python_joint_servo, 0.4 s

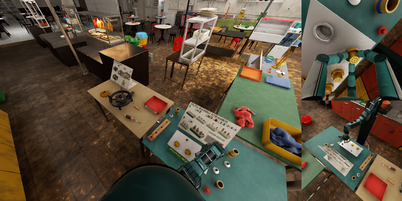R joints 55 27 58 10 -63 156, 338 -363 119, -23 16 -96, -80 54 28, 30, tips 0 -19 150, 23 13 153, -21 12 152. Torso joints 835. Base. Camera 110 4 971, 69 4 -72, 6 -100 0
arm.servo_j([0.959, 0.464, 1.015, 0.169, -1.093, 2.730])
arm.gripper.move(0.030)
arm.move_thumb(0.000, -0.019, 0.150)
arm.move_index(0.023, 0.013, 0.153)
arm.move_middle(-0.021, 0.012, 0.152)
torso.move(0.835)
base.move(0.000, 0.000, 0.000)

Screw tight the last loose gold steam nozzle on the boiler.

arm.servo_j([0.952, 0.457, 1.023, 0.401, -1.357, 1.853])
arm.gripper.move(0.036)
arm.move_thumb(0.000, -0.023, 0.150)
arm.move_index(0.025, 0.014, 0.153)
arm.move_middle(-0.023, 0.013, 0.152)
